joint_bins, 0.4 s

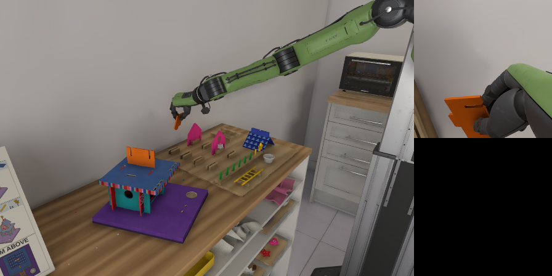R joints 2 59 57 -58 56, 328 -779 1046, -31 -42 -85, 43 -86 26, 0, tips 14 39 124, 24 54 126, 6 54 125, -10 43 55. Torso joints 911. Base. Camera 1165 -22 1439, -74 -55 -39, -60 80 3

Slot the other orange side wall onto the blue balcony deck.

91 152 159 139 123 0 128 128 128 128 128 128 128 128 128 128 128 128 128 128 128 128
